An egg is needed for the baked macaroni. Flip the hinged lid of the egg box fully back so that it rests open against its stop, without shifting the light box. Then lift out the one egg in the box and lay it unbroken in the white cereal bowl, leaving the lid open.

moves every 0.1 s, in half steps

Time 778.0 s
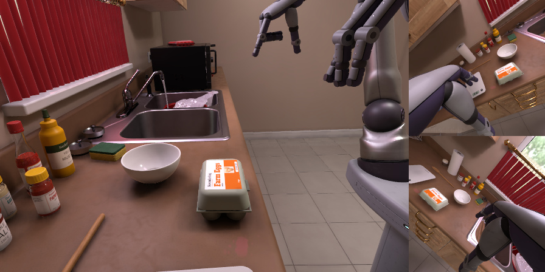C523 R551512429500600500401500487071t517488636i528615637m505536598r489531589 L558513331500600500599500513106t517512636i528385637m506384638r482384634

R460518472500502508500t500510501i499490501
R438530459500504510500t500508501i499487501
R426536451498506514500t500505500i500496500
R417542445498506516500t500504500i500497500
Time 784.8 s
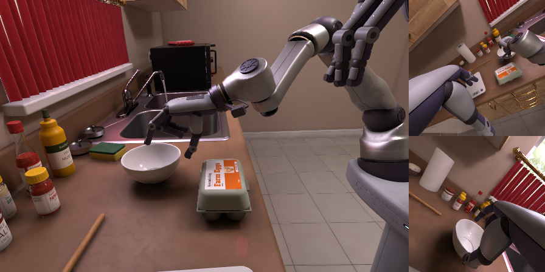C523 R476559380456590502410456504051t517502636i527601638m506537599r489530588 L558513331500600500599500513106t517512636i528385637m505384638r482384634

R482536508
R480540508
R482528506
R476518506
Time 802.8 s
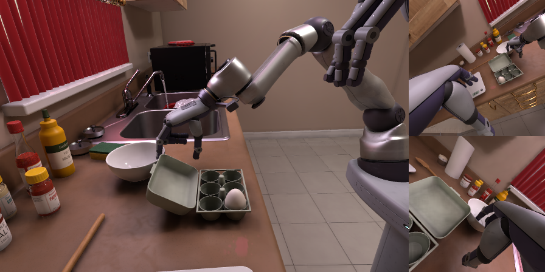C523 R479571393479598496404479479051t516501637i527600638m505537599r489530588 L558513331500600500599500513106t517512636i528385637m506384638r482384634

hold
hold
Ri500499501
hold
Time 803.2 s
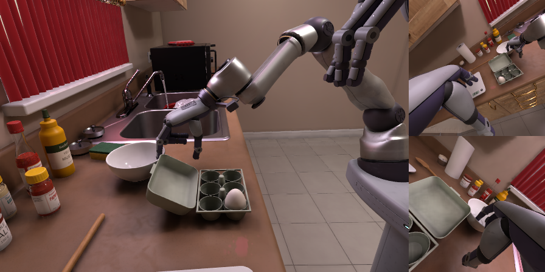C523 R479571393479598496404479479051t516501637i527600638m506537599r489530588 L558513331500600500599500513106t517512636i528385637m505384638r482384634

Ri500500501
Ri500500499
hold
hold
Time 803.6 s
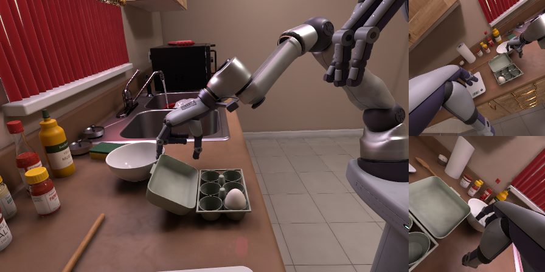C523 R479571393479598496404479479051t516501637i527601638m505537599r489530588 L558513331500600500599500513106t517512636i528385637m505384638r482384634

hold
hold
hold
hold
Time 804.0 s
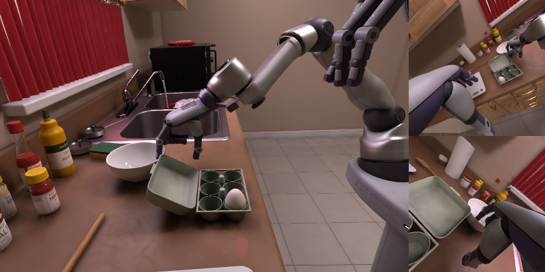C523 R479571393479598496404479479051t516501637i527600638m506537599r489530588 L558513331500600500599500513106t517512636i528385637m506384638r482384634

hold
hold
hold
hold
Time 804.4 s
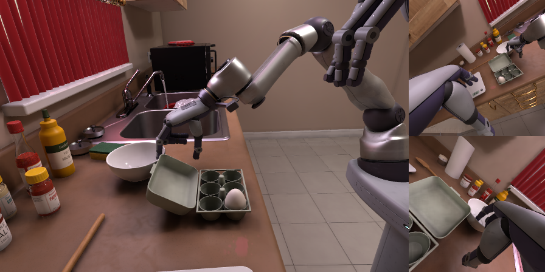C523 R479571393479598496404479479051t516501637i527600638m505537599r489530588 L558513331500600500599500513106t517512636i528385637m506384638r482384634

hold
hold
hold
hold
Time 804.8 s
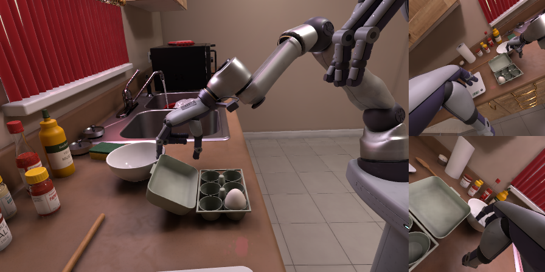C523 R479571393479598496404479479051t516501637i527600638m505537599r489530588 L558513331500600500599500513106t517512636i528385637m506384638r482384634

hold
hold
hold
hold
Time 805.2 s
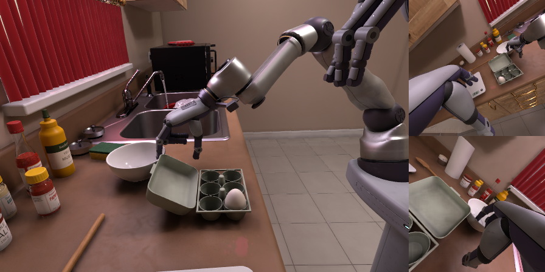C523 R479571393479598496404479479051t516501637i527600638m506537599r489530588 L558513331500600500599500513106t517512636i528385637m505384638r482384634

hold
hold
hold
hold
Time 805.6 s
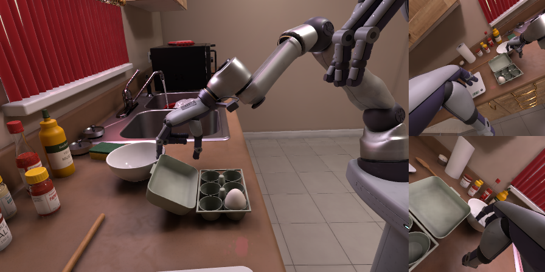C523 R479571393479598496404479479051t516501637i527600638m506537599r489530588 L558513331500600500599500513106t517512636i528385637m506384638r482384634

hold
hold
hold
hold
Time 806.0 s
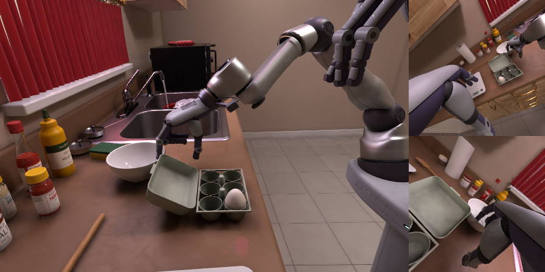C523 R479571393479598496404479479051t516501637i527600638m506537599r489530588 L558513331500600500599500513106t517512636i528385637m506384638r482384634

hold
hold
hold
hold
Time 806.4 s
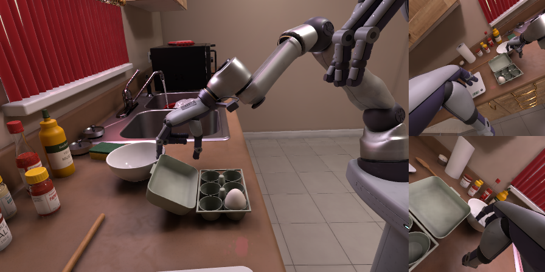C523 R479571393479598496404479479051t516501637i527600638m506537599r489530588 L558513331500600500599500513106t517512636i528385637m505384638r482384634

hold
R504500498
R506500498
R506500498
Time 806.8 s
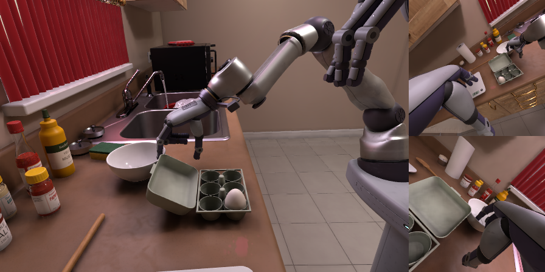C523 R480571393479598496404479479051t516501637i527601638m505537599r489530588 L558513331500600500599500513106t517512636i528385637m505384638r482384634

R506500500i500500501
hold
R502500500
hold
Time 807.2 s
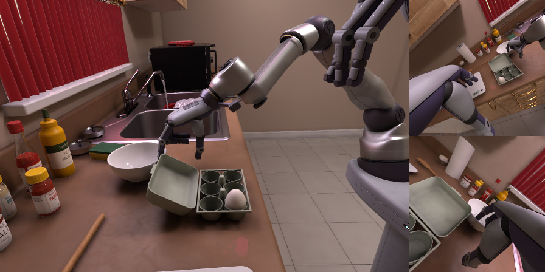C523 R480571393479598496404479479052t516501637i527602638m506537599r489530588 L558513331500600500599500513106t517512636i528385637m505384638r482384634

Ri500498500
hold
hold
Ri500498500
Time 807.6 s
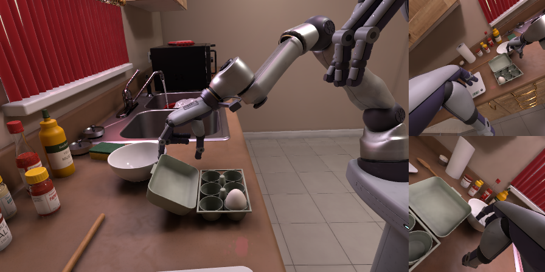C523 R480571393479598496404479479051t516501637i527601638m505537599r489530588 L558513331500600500599500513106t517512636i528385637m505384638r482384634

hold
hold
hold
hold
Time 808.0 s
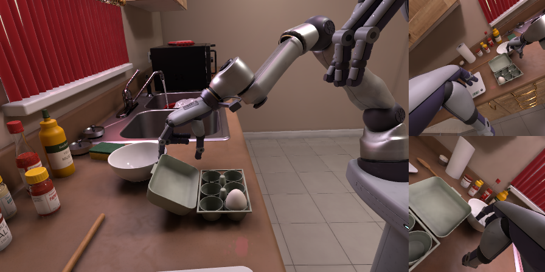C523 R480571393479598496404479479051t516501637i527601638m506537599r489530588 L558513331500600500599500513106t517512636i528385637m506384638r482384634

hold
hold
hold
hold
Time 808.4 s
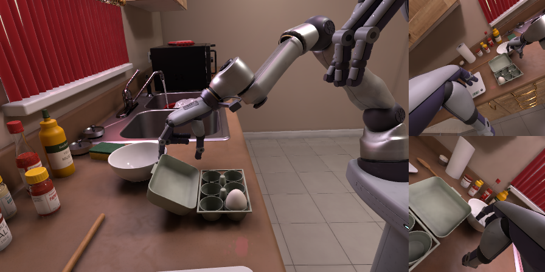C523 R480571393479598496404479479051t516501637i527600638m506537599r489530588 L558513331500600500599500513106t517512636i528385637m505384638r482384634

hold
hold
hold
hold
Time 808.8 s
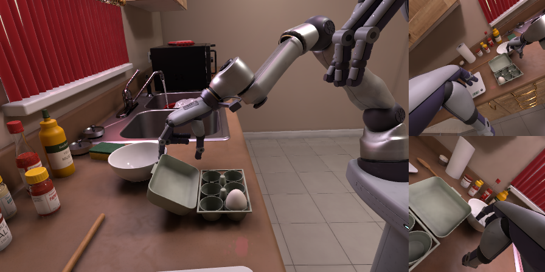C523 R480571393479598496404479479051t516501637i527600638m506537599r489530588 L558513331500600500599500513106t517512636i528385637m506384638r482384634

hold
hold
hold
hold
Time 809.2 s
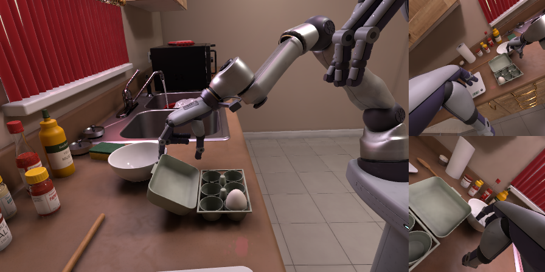C523 R480571393479598496404479479051t516501637i527600638m505537599r489530588 L558513331500600500599500513106t517512636i528385637m506384638r482384634

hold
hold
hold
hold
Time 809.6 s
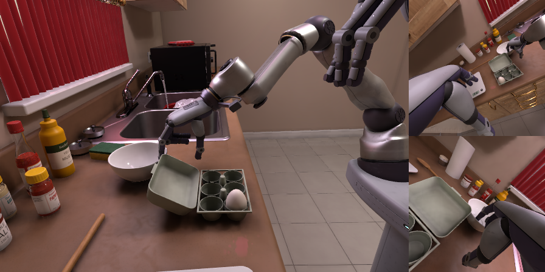C523 R480571393479598496404479479051t516501637i527600638m505537599r489530588 L558513331500600500599500513106t517512636i528385637m505384638r482384634

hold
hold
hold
Ri500500499
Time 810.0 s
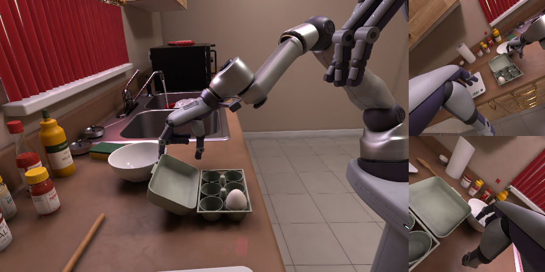C523 R480571393479598496404479479051t516501637i527600638m505537599r489530588 L558513331500600500599500513106t517512636i528385637m506384638r482384634

hold
hold
Ri500500501
Ri500500501
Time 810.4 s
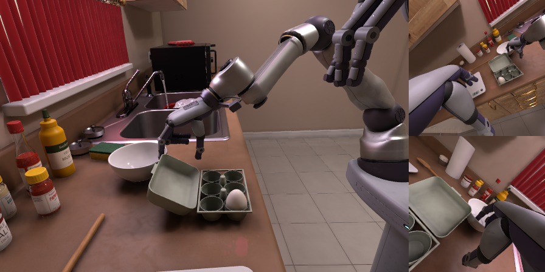C523 R480571393479598496404479479051t516501637i527601637m505537599r489530588 L558513331500600500599500513106t517512636i528385637m505384638r482384634

hold
hold
hold
hold
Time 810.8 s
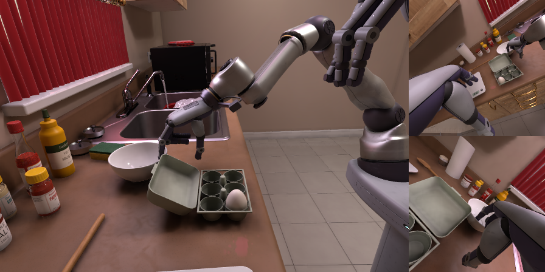C523 R480571393479598496404479479051t516501637i527601638m505537599r489530588 L558513331500600500599500513106t517512636i528385637m505384638r482384634

hold
hold
hold
hold
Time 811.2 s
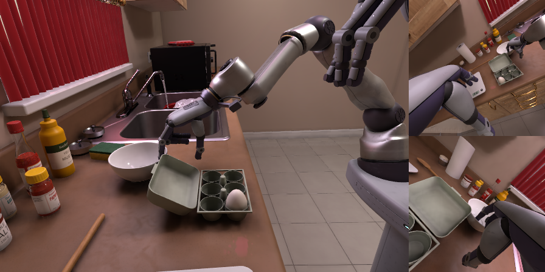C523 R480571393479598496404479479051t516501637i527601638m505537599r489530588 L558513331500600500599500513106t517512636i528385637m506384638r482384634

hold
hold
hold
hold
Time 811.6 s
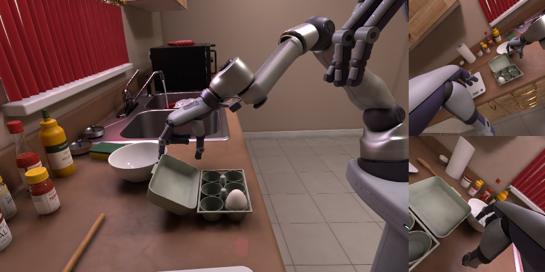C523 R480571393479598496404479479051t516501637i527601638m505537599r489530588 L558513331500600500599500513106t517512636i528385637m505384638r482384634

hold
hold
R492494500
R486484502
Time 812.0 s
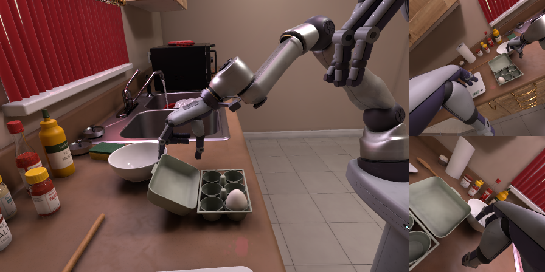C523 R480571393479598496404479479051t516501637i527601638m505537599r489530588 L558513331500600500599500513106t517512636i528385637m505384638r482384634

R488462502
R494442500
R512438488502496498500
R530444472502492494500
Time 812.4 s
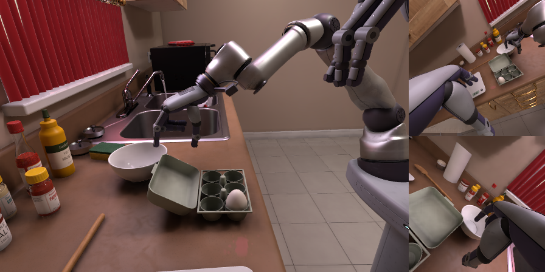C523 R479561392480598496405480478051t516501637i527601638m505537599r489530588 L558513331500600500599500513106t517512636i528385637m506384638r482384634

R546456452504490492500
R553466435504488490500
R555480425504488490500
R553492421504488490500
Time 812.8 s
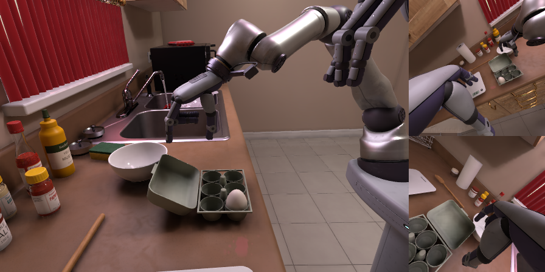C523 R490553379487599496406486470051t516501637i527601638m506537599r489530588 L558513331500600500599500513106t517512636i528385637m505384638r482384634

R551500422504488490500
R551504424504488490500
R551510422504488492500
R551514422502488492500
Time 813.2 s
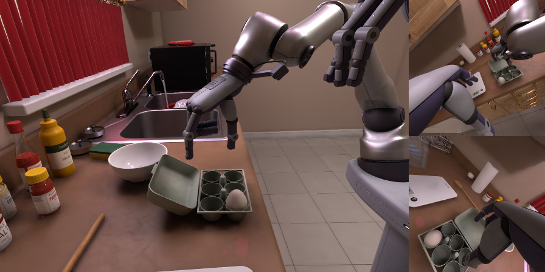C523 R502554362494600499408494461051t516501637i527601638m506537599r489530588 L558513331500600500599500513106t517512636i528385637m505384638r482384634

R543518434502490492500
R537518446502492492500
R528516462502494494500
R518512474500496496500
